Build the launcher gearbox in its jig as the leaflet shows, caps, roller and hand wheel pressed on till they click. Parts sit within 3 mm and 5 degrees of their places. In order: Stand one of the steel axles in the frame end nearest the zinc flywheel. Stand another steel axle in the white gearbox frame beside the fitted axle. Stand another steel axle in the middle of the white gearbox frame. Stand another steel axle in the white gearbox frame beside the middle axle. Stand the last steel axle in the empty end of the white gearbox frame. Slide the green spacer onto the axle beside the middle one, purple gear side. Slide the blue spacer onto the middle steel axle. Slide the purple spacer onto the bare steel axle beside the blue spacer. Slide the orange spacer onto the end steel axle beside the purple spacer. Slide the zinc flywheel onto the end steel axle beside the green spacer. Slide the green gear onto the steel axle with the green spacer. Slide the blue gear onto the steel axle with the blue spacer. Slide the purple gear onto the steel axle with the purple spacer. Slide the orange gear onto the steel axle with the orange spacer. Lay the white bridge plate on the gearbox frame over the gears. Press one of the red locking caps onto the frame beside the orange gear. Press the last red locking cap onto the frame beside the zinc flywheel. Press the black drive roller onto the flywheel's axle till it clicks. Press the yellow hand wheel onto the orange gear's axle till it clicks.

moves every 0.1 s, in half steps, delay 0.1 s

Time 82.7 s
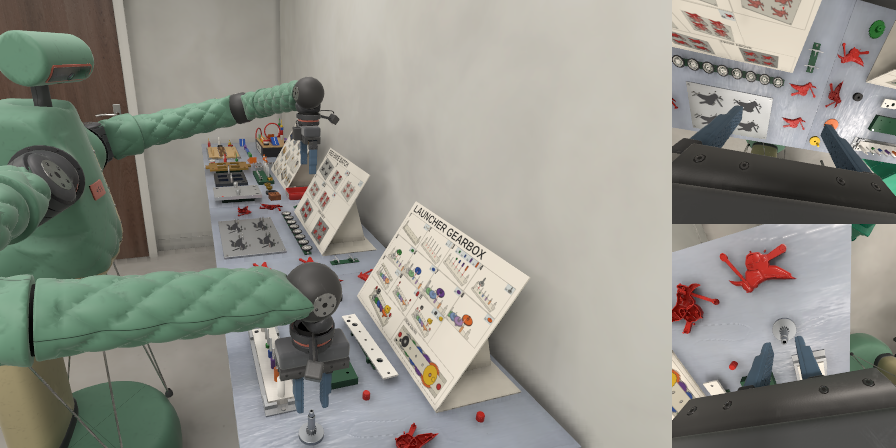C522 R495640389501600500405500469031e379566339 L483584566500600500528500404110e411552668

R496526500
R496534500
R498532501500500500500
R498520501
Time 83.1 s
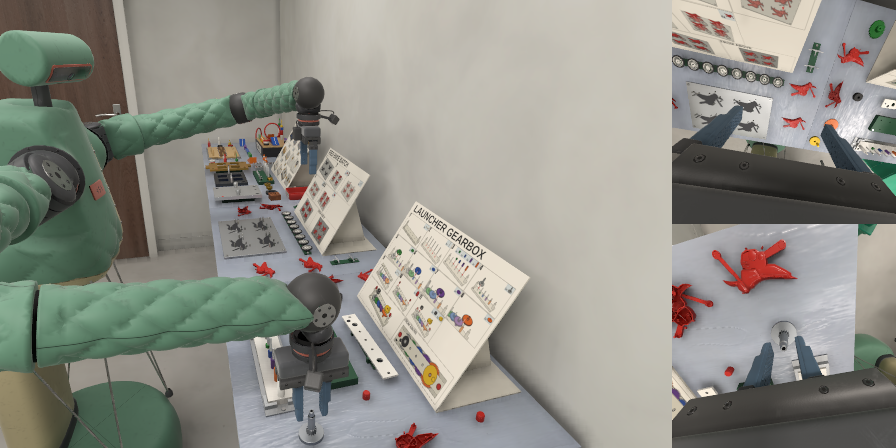C522 R495645388500600500405500469031e380566339 L483584566500600500528500404110e411552668

R496510502
R496502502
hold
hold
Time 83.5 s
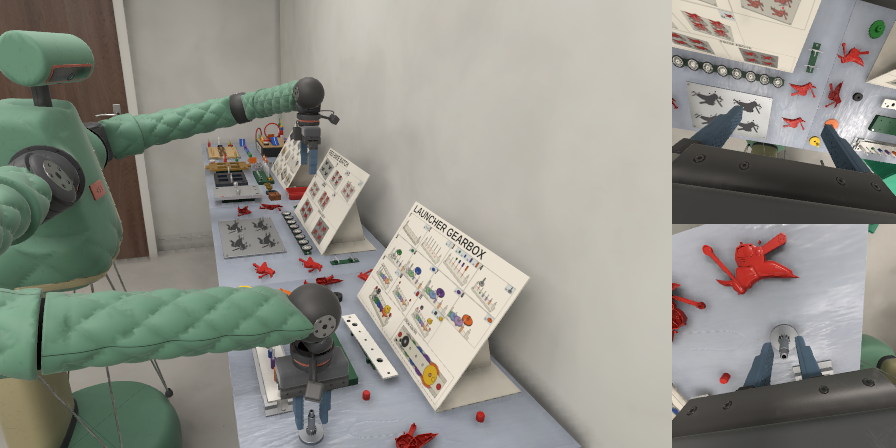C522 R495649388500600500405500469031e381568339 L483584566500600500528500404110e411552668

R498496501500500500469
hold
hold
hold
hold
